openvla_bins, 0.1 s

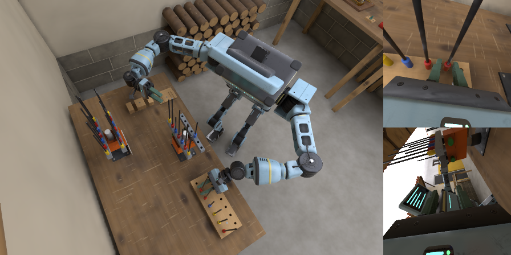R -170 -160 1134, 82 53 -22, -6 46 88, 44. L 49 310 1051, -79 53 30, -39 -83 40, 26. Base. Camera 1876, 7 -46 -88

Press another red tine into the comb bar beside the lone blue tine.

128 128 128 128 128 128 102 128 128 128 128 128 128 61 128 128 128
